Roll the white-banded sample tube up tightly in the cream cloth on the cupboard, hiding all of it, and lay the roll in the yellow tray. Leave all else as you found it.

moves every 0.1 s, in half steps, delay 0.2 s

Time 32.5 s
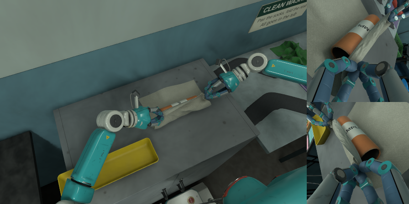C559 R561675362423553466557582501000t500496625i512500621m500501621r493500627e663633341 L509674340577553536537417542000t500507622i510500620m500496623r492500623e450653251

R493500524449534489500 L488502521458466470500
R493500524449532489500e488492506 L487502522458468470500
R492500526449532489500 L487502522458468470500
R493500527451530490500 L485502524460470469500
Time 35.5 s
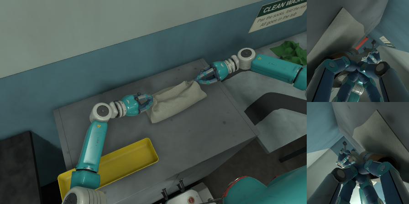C559 R554675381410534473532508406000t500495624i508500620m500501620r493500627e649636344 L499675358580534550449492586000t500507622i511500620m500495623r491500623e456653259

R518480503t500495501i503500503m500510505r496500499 L485480487500502503500t500511502i508500503m500485502r489500501
R524468505508496496500t500488500i510500501m500515502r488500499 L475470480504508508500t500514501i515500501m500481501r485500501
R525460506519490491500t500483500i517500501m500519501r482500500 L474462474510518514500t500516500i517500500m500481501r482500501
R510458500532482483500t500476500i524500500m500525500r476500500 L485462472517534524500t500522500i523500499m500478500r477500500
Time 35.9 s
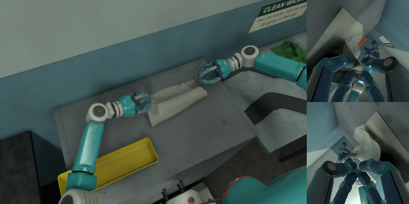C559 R557673382410534472532508406011t500487623i513500622m500511622r488500623e651634344 L496673356580535550450492586022t500519623i518500623m500483622r483500622e454652258

R490462493543476477500t500473500i528500500m500529500r472500500 L500468473521546532500t500525500i526500500m500475500r474500500
R480462491551472473500t500473500i530500500m500530500r471500500 L507472473523550536500t500527500i528500500m500473500r472500500
R479466488552472471500t500473500i529500500m500529500r471500500 L510476473525550537500t500521500i525500500m500475500r475500500
R474468484552472471500 L511474474525552537500t500515500e505462528
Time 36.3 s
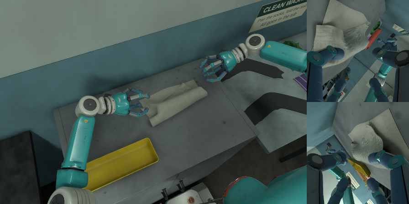C559 R559666383419551471545524414056t500464623i533500623m500534623r467500623e652624347 L493666351583544535473475593067t500541623i539500623m500461623r461500623e451645260

R469474481551472470500i512500499 L511472474525552537500e505462528
R459482476547476465500 L511474474525552537500e504462525
R445490471546480459500 L511474474524552539500
R431504463542486454500 L511474474523550536500
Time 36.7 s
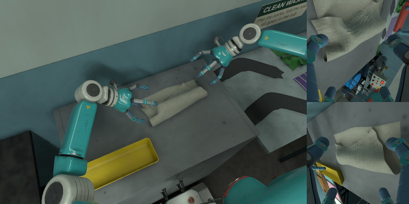C559 R554661381438576481568540439109t500438624i561500624m500561624r439500624e646610349 L495662345577562514518457588113t500563624i563500624m500437623r437500624e451637265

R421516459539490452500 L512474472525550537500
R424520461533494453500 L511476471525550537500
R434518465529496459500 L511472471525550537500
R454510475522498472500 L512472472523550536500
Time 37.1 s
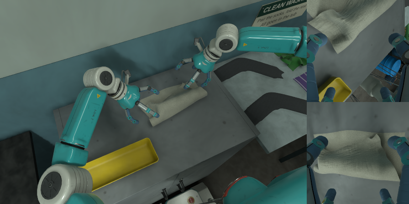C559 R541662374468595503587530461111t500437623i562500623m500562623r438500624e625597349 L497657339559581501561454564114t500564624i564500623m500436623r436500623e451628269

R473506483514498483500 L514474473523550536500
R489502492506500492500 L514474473523550536500
R495498497 L512476472523548536500
L509480477519538528500
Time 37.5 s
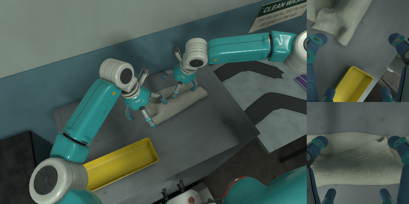C559 R530665370491598519593516467111t500437623i563500623m500562623r438500624e604594344 L499652333534594499591468527114t500564624i564500623m500436623r436500623e451620271

L509486484513526519500
L504492491506514509500
R501498498
L501496498500500500500
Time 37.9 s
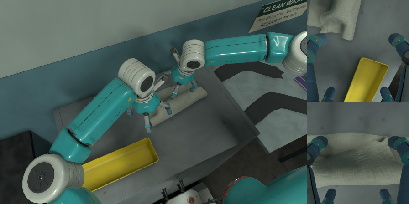C559 R530665369492598520593515467111t500437623i563500623m500562623r438500624e603594343 L500649328512599506599488495114t500564624i564500623m500436623r436500623e450614271

hold
L501498498
hold
hold
L501498498
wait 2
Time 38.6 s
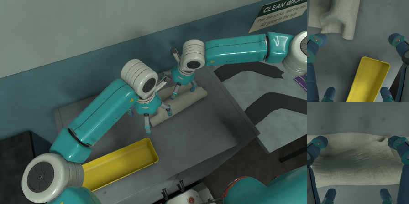C559 R530666369492598520593515467111t500437623i563500623m500562623r438500624e603594343 L500649328512599506599488494114t500564624i564500623m500436623r436500623e450614271

R507500490497500498500
R515506479489500495500
R525516464480502491500
R532524454474502489500
R528532461479502492500
R518534474486502495500
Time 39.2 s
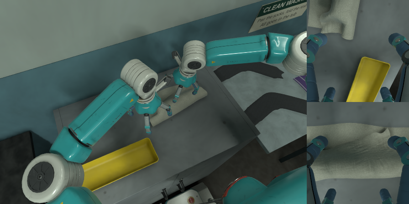C559 R534668364497600509593506465111t500437623i563500623m500562623r438500624e605596344 L500649328512599506599488494114t500564624i564500623m500436623r436500623e450614271

R509532487
R505524493
R503514492
R506504487
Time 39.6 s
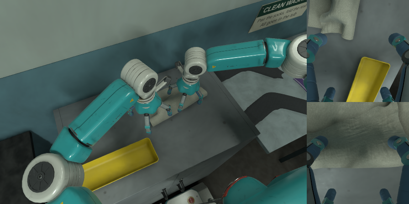C559 R537675359500600500593500464111t500437623i563500623m500562623r438500624e605600345 L500649328512599506599488494114t500564624i564500623m500436623r436500623e450614271

R508496481500500500500
R511490478e506486502
R510488475e507480500
R511488474
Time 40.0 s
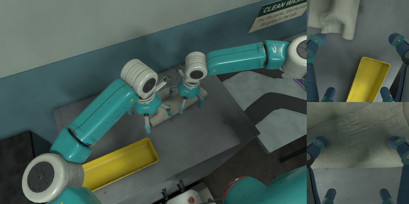C559 R538677357500600500593500464111t500437623i563500623m500562623r438500624e606600346 L500649328512599506599488494114t500564624i564500623m500436623r436500623e450614271

R511490474
R510492475
R508494481
R505494489
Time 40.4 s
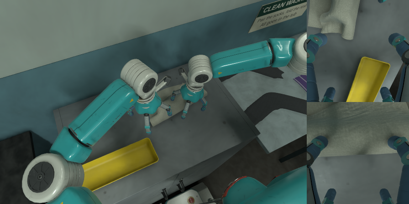C559 R540676351500600500593500464111t500437623i563500623m500562623r438500624e609596346 L500649328512599506599488494114t500564624i564500623m500436623r436500623e450614271

R502488494
R500480497
R498470503502500501500
R494464513506500502500
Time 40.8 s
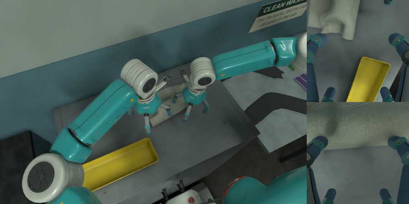C559 R541674349500600500593500464111t500437623i563500623m500562623r438500624e610595346 L500649329512599506599488494114t500564624i564500623m500436623r436500623e451614271

R479466534514500505500
R466474552519500508500
R466482552519500508500
R473488545517500507500
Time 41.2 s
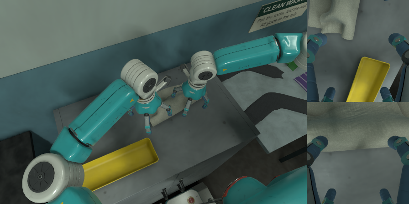C559 R539668353498600505593504464111t500437623i563500623m500562623r438500624e609592345 L500649328512599506599488494114t500564624i564500623m500436623r436500623e450614271

R481490531513500506500
R489492519509500504500
hold
R500496500
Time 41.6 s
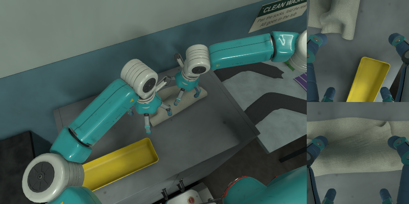C559 R533666363493598517593513465111t500437623i563500623m500562623r438500624e606592344 L500649328512599506599488494114t500564624i564500623m500436623r436500623e451614271

hold
hold
R503500492497500498500
R508506486492498497500
R516514474486498495500
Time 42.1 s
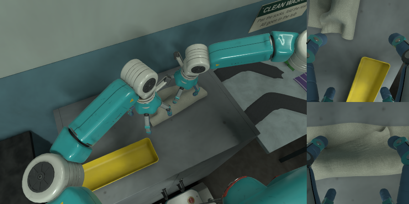C559 R532665364492598519593514465111t500437623i563500623m500562623r438500624e605591344 L500649328512599506599488494114t500564624i564500623m500436623r436500623e451614271

R523520465481498492500
R521524463480498491500
R518524468481498492500
R511522478488500496500
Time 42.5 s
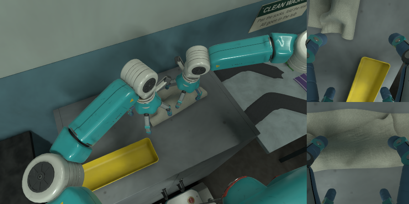C559 R535669359496599509593507465111t500437623i563500623m500562623r438500624e606594345 L500649328512599506599488494114t500564624i564500623m500436623r436500623e451614271

R506516492
R502508497498500499500
hold
hold
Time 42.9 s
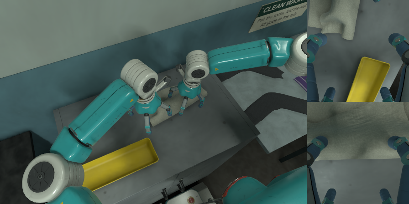C559 R538674355499600500594501465111t500437623i563500623m500562623r438500624e607597345 L500649329512599506599488494114t500564624i564500623m500436623r436500623e450614271

hold
R501500498
R501502498
R501506498
R501506498
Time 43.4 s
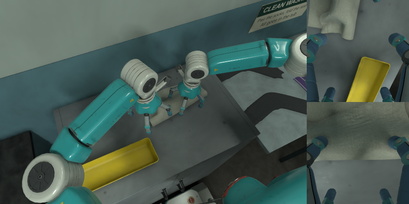C559 R538674355500600500594500465111t500437623i563500623m500562623r438500624e606598345 L500649328512599506599488494114t500564624i564500623m500436623r436500623e450614271

R501506498
R500506497
R500506497
R500506500
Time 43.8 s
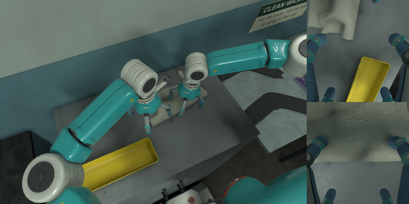C559 R538676355500600500594500465111t500437623i563500623m500562623r438500624e606599345 L500649328512599506599488494114t500564624i564500623m500436623r436500623e451614271

R500506500
R501496498
hold
Ri498500501
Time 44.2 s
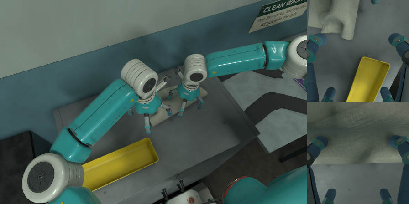C559 R537678355500600500594500465111t500437623i564500623m500562623r438500624e605600345 L500649328512599506599488494114t500564624i564500623m500436623r436500623e451614271

R501498498
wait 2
R502498497
R505496493
R505496489
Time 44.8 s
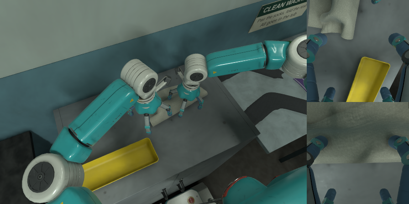C559 R537677355500600500594500465112t500437623i563500623m500562623r438500624e606600345 L500649328512599506599488494114t500564624i564500623m500436623r436500623e451614271

R506496485
R508496481i498500500
R511496478i498500500
R511498478
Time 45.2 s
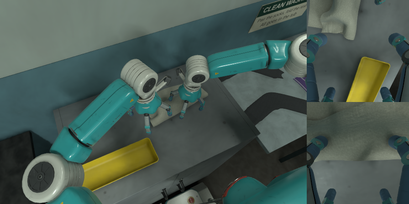C559 R539677352500600500594500465112t500437623i564500623m500562623r438500624e607599345 L500649328512599506599488494114t500564624i564500623m500436623r436500623e451614271

R509498480
R508498481
R507500483i498500501
R505500486
